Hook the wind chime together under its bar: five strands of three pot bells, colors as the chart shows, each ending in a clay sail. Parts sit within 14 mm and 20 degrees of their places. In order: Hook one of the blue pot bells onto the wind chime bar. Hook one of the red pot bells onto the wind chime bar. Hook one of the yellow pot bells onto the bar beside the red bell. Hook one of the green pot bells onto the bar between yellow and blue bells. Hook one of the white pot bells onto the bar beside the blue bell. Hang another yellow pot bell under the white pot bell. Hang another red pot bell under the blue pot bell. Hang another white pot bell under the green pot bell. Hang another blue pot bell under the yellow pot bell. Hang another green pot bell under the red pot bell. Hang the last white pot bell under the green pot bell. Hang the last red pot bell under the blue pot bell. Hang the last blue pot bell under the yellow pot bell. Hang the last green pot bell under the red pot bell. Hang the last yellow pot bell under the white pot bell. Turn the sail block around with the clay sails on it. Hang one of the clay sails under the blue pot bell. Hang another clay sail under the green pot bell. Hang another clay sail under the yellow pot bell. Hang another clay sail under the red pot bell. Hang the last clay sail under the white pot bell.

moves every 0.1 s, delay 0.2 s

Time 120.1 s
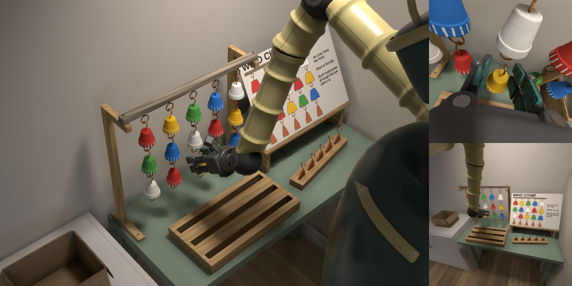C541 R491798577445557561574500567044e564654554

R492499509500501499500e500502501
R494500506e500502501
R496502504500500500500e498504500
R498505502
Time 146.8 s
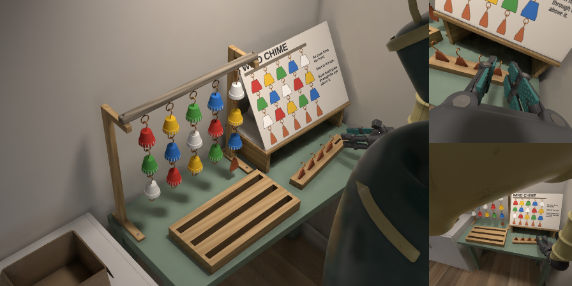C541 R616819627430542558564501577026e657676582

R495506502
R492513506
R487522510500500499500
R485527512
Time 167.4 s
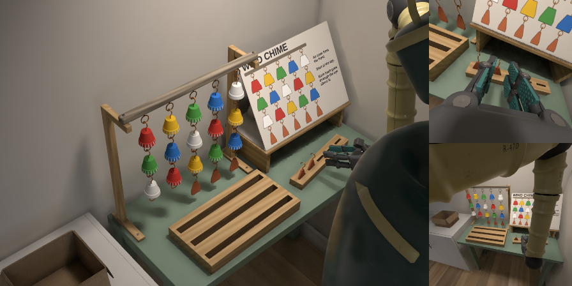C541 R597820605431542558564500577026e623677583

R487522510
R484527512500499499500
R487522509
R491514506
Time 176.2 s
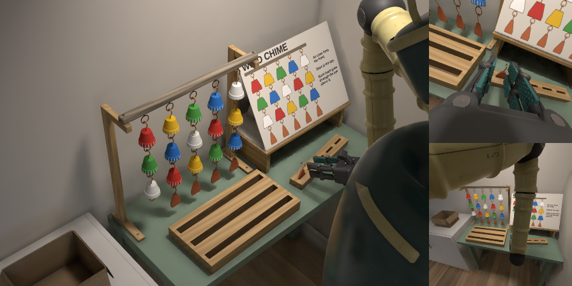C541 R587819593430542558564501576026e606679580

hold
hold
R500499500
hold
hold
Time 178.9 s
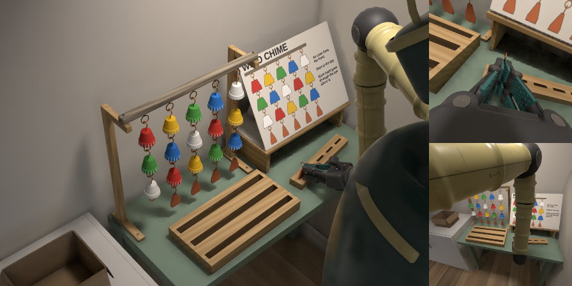C541 R580832600431542558564500577002e603690580

R489467493
R480471488
R472479483
R465489479
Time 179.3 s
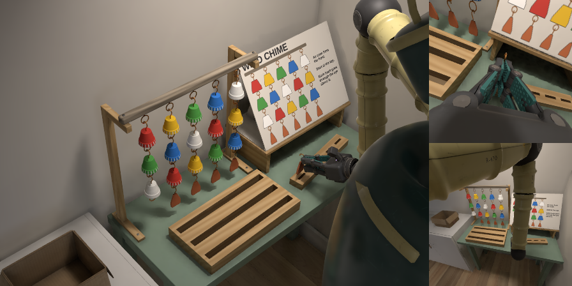C541 R575820597431543558564500577002e600677578

R458495476
R455499473
R455499472
R455499472500501500500
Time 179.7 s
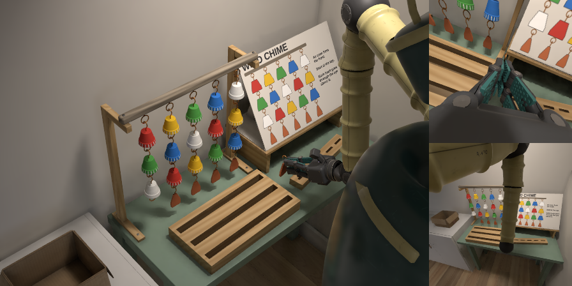C541 R555817586431543558564500577002e590675574

R455499472
R455499473500502500500
R455499473500503500500
R455499472500503500500
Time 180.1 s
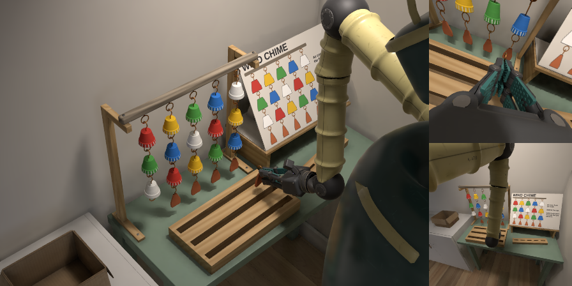C541 R535817574432543560566499575002e577676569

R455499472500503500500
R455500473500503500500
R456500473500503501500
R456499473500503501500
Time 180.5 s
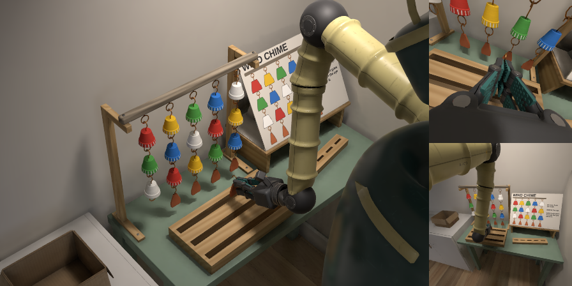C541 R517816564435543563569499572002e563678561

R455498472500503500500
R455499473500503500500
R455500474500502500500e477507481
R453502476500501500500e479510482
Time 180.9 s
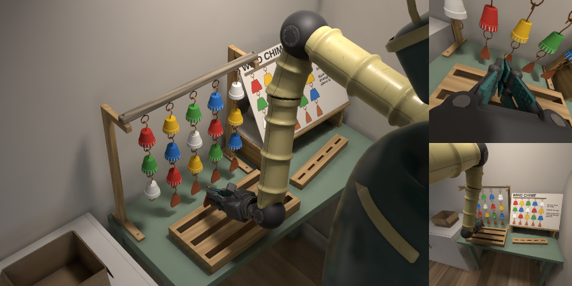C541 R495816551438542567573500568002e551680552

R453504480500501500500
R454507486e482514483
R457508490e496521498
R468507495e502521504
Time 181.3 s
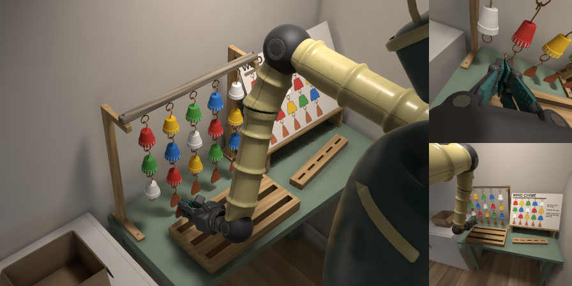C541 R474819543440542568574499567002e542685544

R481504500e500512501
R492501500e499504499
R498500499e500501500
Re500501500
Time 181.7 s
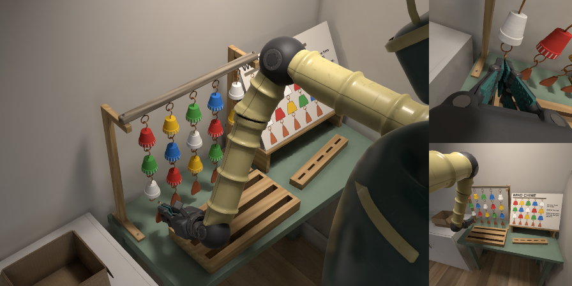C541 R466821542439542567574499567002e542691544

hold
hold
hold
R498499502
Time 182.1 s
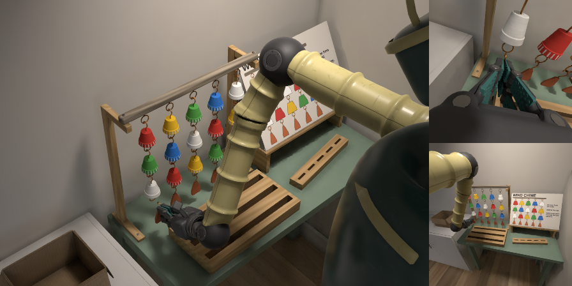C541 R466821543439542567574499567002e542691544

R497500506
R495500509500501500500
R493500511499501500500
R492500510
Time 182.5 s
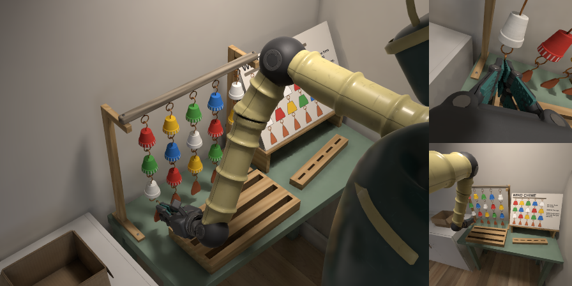C541 R465821545440542568574499567002e542691544

R493499509
R495501506
R497502504
R498505502
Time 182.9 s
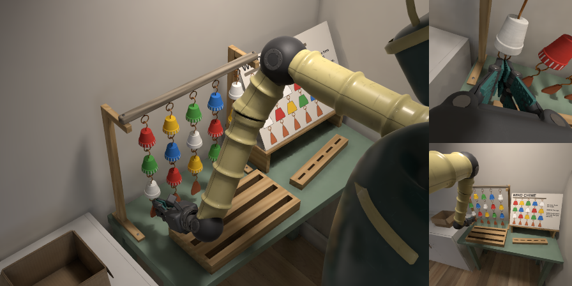C541 R462821549440543568575500566002e542692545

R499507500
R500507499
R500505500500500500520
R500502500
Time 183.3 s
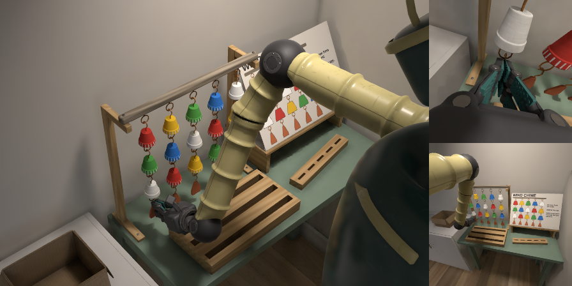C541 R461824550440543568575500566002e542694545

hold
hold
hold
hold
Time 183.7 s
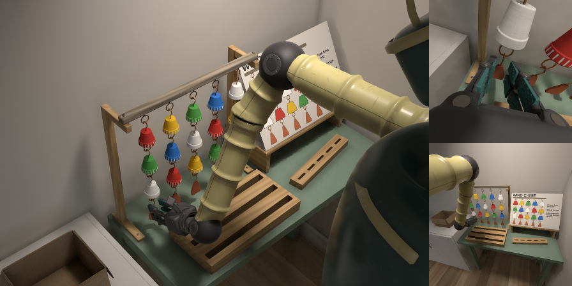C541 R461824550440543568575500566026e542695545

R501500498
R504499495
R512498487
R521497479e501499503
R529496476
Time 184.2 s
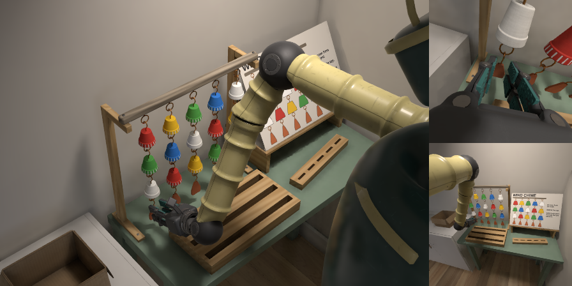C541 R465824545440543567575500567026e542694544

R535496479500500501540
R539496492
R541493508
R542493522497501500500
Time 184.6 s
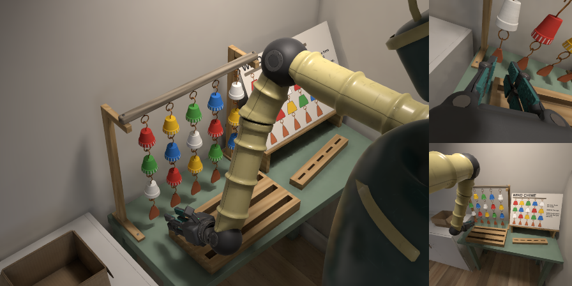C541 R481821539439542567574501567049e545692547

R543494530493501501500e537484531
R543493533489502502500e547481536
R543494533485503502500e554478537
R539493531484503502500e556476534
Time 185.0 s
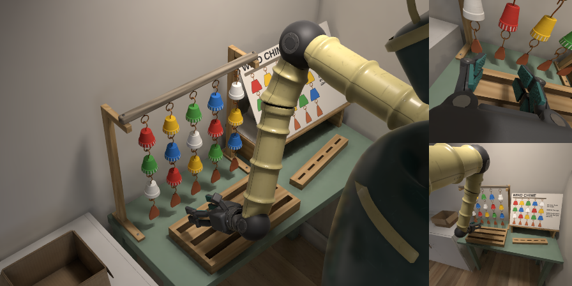C541 R500818551440550563576511564066e560685559

R536495527483504502500e557480530
R532495524482505501500e558482526
R530495523482505501500e557482522
R528496521483506501500e552485517
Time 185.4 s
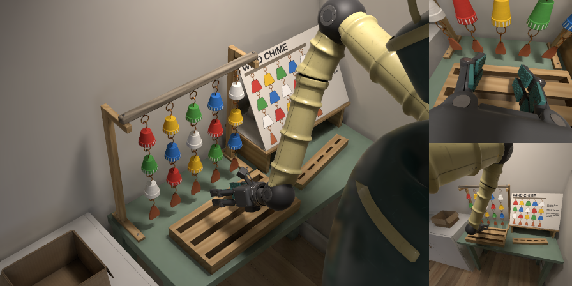C541 R514816561442561553579527555066e585676573

R527496520483507500500e549485513
R526496519483507499500e547484510
R525495519483508499500
R525496519484509499500
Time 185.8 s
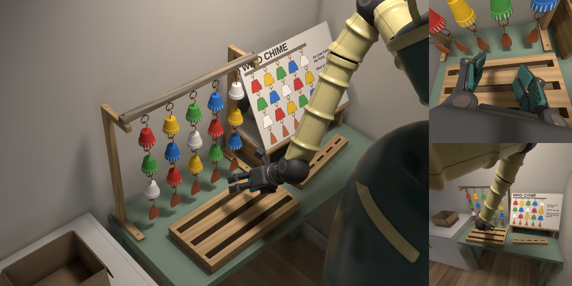C541 R526815570446573542583540538066e607669579

R524496518485510498500
R524496518485510497500
R524496518486511496500
R524496518487512495500
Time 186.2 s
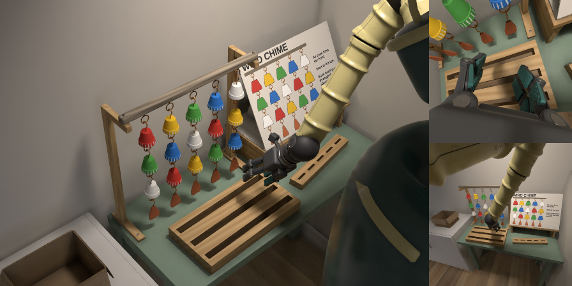C541 R539813579454584529588545512066e621662579

R525496518487512495500
R525497519488512494500
R525497519488513493500
R525497519489513493500
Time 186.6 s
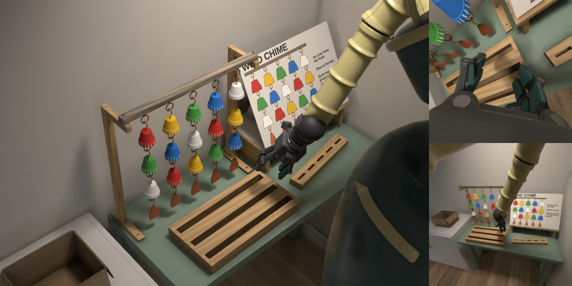C541 R549812586463590521591540490066e622652576

R526498520490514492500
R528499521491514491500
R529499522492513491500
R531500524492513490500
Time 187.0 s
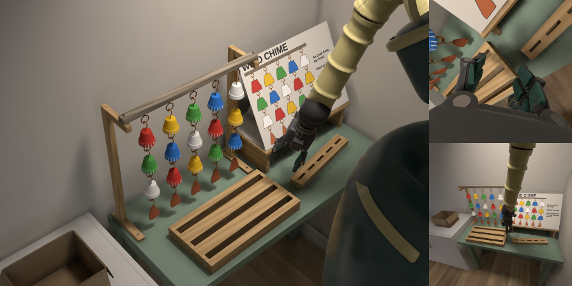C541 R562811595477597511589525463066e607642569

R535501526493514489500
R537502529494514489500
R541504532495512490500
R543506533497509492500
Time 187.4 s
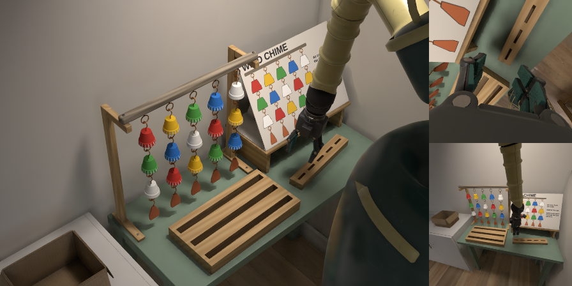C541 R578811607492600503582508443066e585642561

R542506533498507494500
R536505528499504496500
R528504522
R517502513
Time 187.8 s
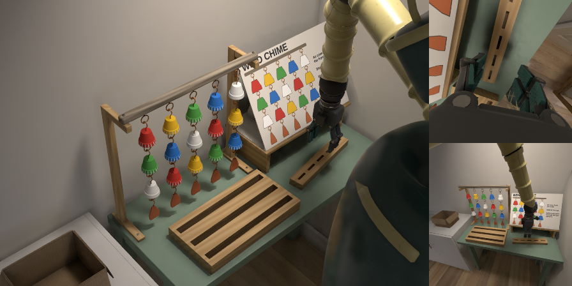C541 R595814620499600499576500435066e582650564

R508500505
R502500501
hold
hold
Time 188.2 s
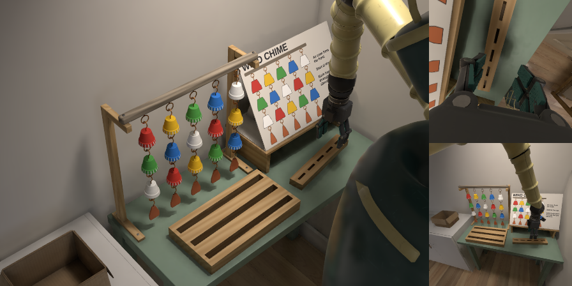C541 R599814623500600500577500436066e585652566

R496507499
R493517500
R491532502e490530506
R490543504e490540508
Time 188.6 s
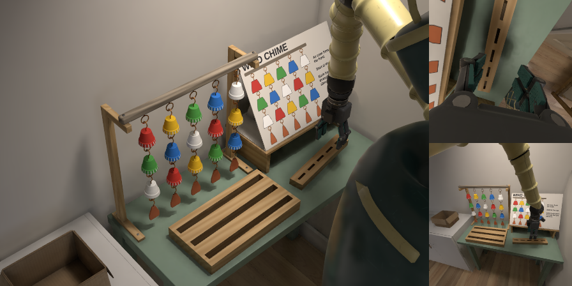C541 R597818623500600500576500436066e584655567

R490547505e495544510
R493542506e499540509
R496531504e500530506
R497519502e501519504
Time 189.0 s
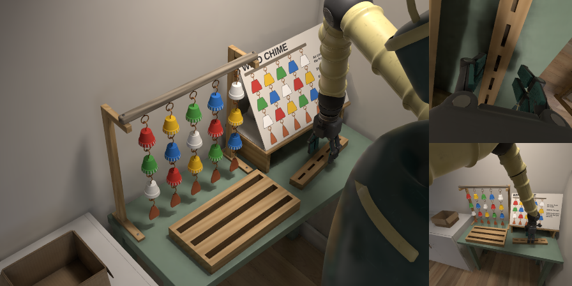C541 R593839626500600499577499436066e580674570

R497510501e501510502
R498505500e500506501
R500502500e502501501
R500500500e501501501
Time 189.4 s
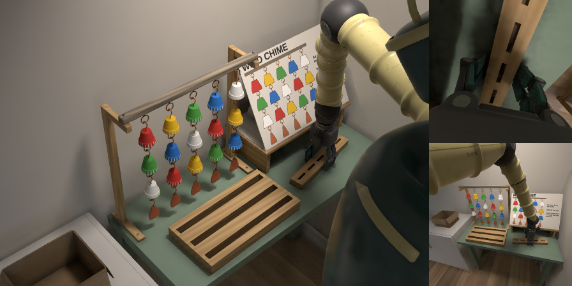C541 R592843626500600500576500436066e580680571

hold
R500500499500500500472
hold
hold
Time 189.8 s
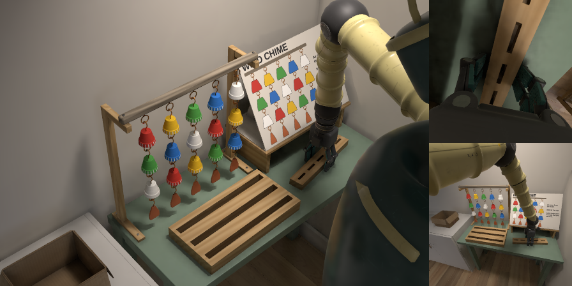C541 R592844626500600500576500436058e580680571

hold
hold
hold
R500494500
R501490499
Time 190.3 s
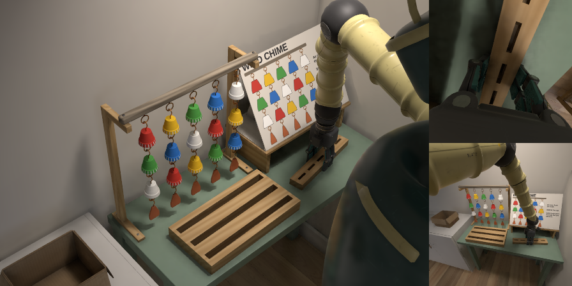C541 R593843626500600500577500436050e581680571

R505490494
R511492487
R517495481
R521498477
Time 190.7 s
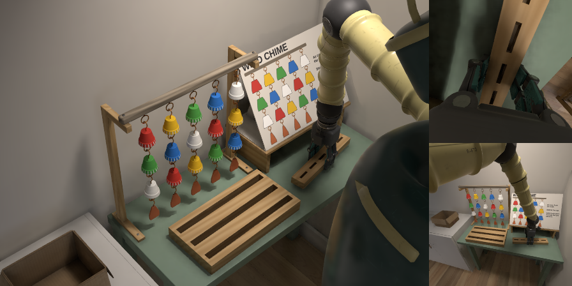C541 R596840622500600500577500436050e583675571

R517499481
R511499487
R504499494499494499500
R500499498500486499500
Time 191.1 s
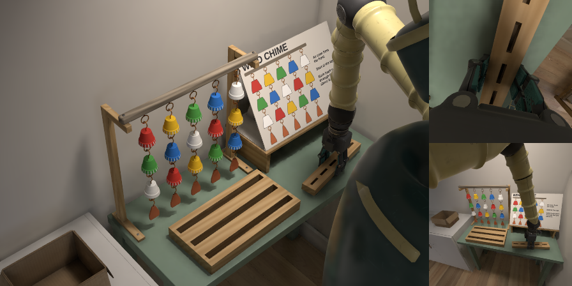C541 R602840615500600500577500436050e590671574

R500499500500477500500
R501498500500469501500
R501499500500461500500
R500499499500456500500
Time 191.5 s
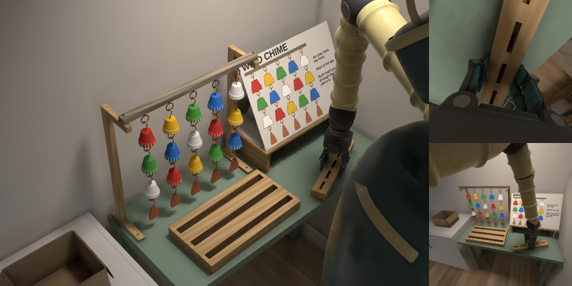C541 R603840615500600500596500473050e595670575

R499499500499452500500
R499499500499449500500
R500499500500448500500
R500498500500448501500
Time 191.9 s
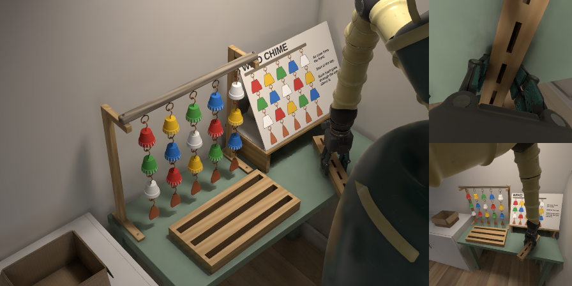C541 R602840615501600500592499538050e603669578

R499498499500448501500
R500499499500448500500
R500499499500448500500
R500499500499449500500
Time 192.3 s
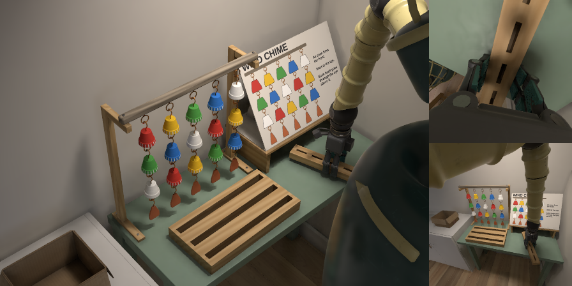C541 R602840615500600500525500597050e612668580

R500499500499450500500
R500499500500453500500
R500499500500459501500
R499499499500466501500
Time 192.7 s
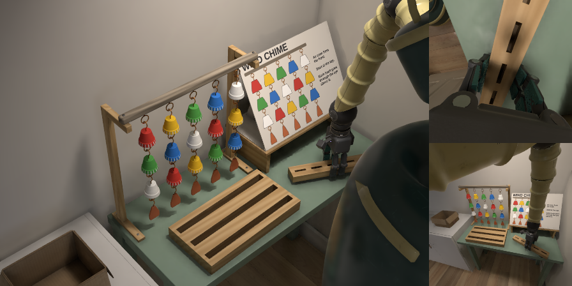C541 R603840615501600500459500591050e621669581

R500499499500475500500e508501501
R499499500500483500500
R494498505500491500500
R488499512
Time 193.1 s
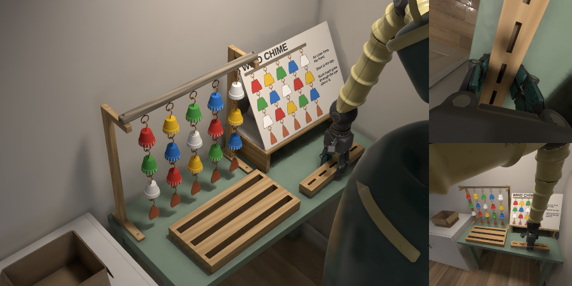C541 R602840615500600500426500567050e626670582

R481499521
R477500525500500500500
R481503518
R490507509
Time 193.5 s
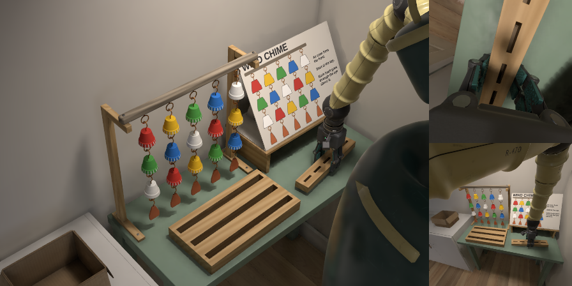C541 R594840625500600499424501565050e626674583

R497507503
R500505500501500500516
R499502500
R499500499500500500500
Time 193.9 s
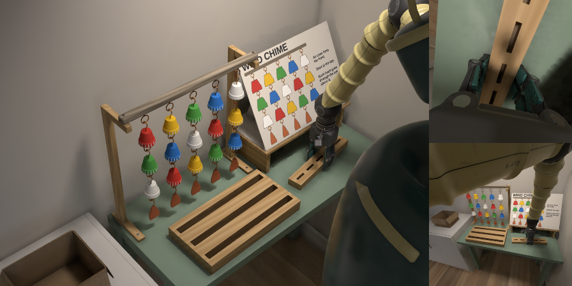C541 R593843626500600500424500565064e624679583

hold
hold
hold
R500492500
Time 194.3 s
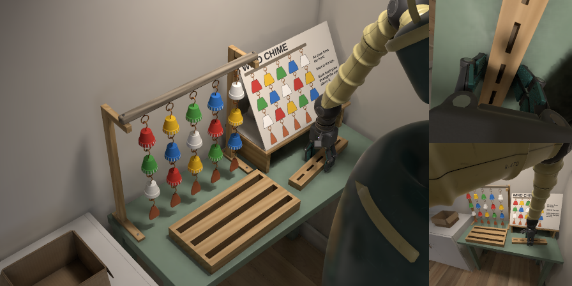C541 R592844626500600500424500565066e624679583

R500482500
R499468500
R501457498
R504450495
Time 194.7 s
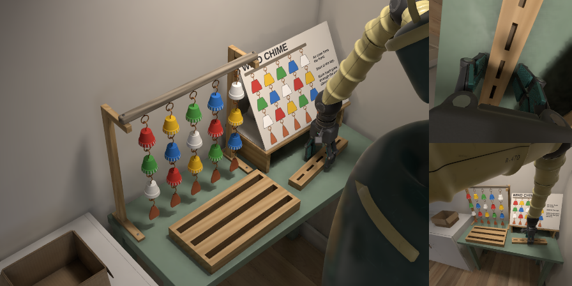C541 R593836626500600500424500565066e625672582

R508449489500500500540
R514453484499500500540
R518460481499500499540
R515472484499500499524
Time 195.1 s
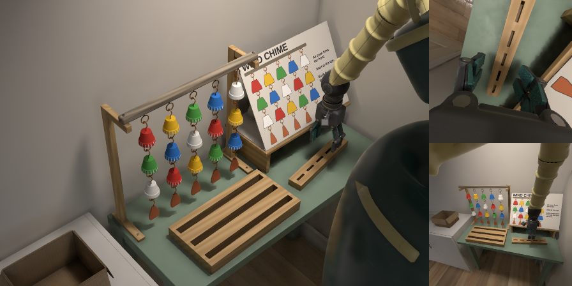C541 R597812621500600501424499565099e632652577

R509483489
R504493495
R501498499
hold
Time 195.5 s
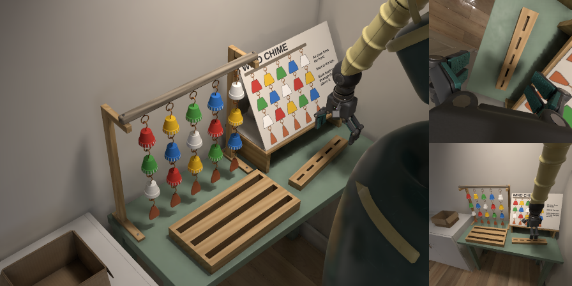C541 R601806617500600500424500565112e635642573

hold
hold
hold
R500500499
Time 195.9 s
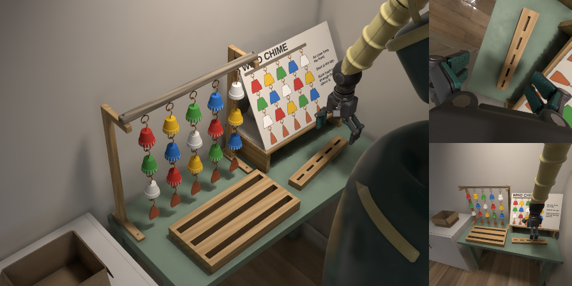C541 R601806617500600500424501565112e635643573

hold
hold
hold
hold
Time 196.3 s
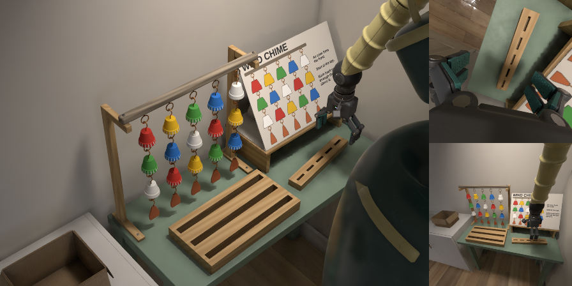C541 R601806617500600500424501565112e635643573

hold
hold
hold
hold
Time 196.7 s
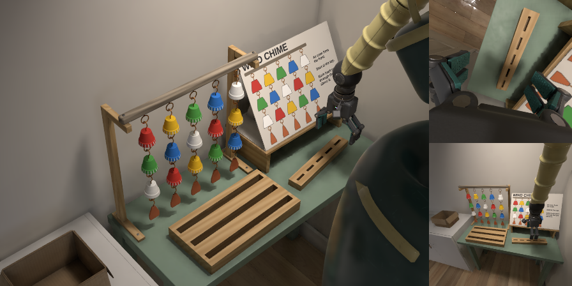C541 R601806617500600500424501565112e635643573

done
